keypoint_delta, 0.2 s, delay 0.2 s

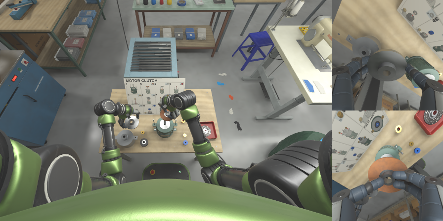R 9 707 339, -8 100 -3, 75 4 -66, 15, tips 0 -15 127, 12 17 129, -12 17 132. L -218 777 320, 5 100 -7, 81 0 59, 74, tips 0 46 145, 12 -44 146, -12 -47 147. Base. Head 0 63. Camera 1714, 0 89 45, 100 0 0

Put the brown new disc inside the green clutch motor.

R484506492510501490488500510t500516490i500489495m500483490 L500499500488499491512499509t500474496i500520498m500522497 B500500500
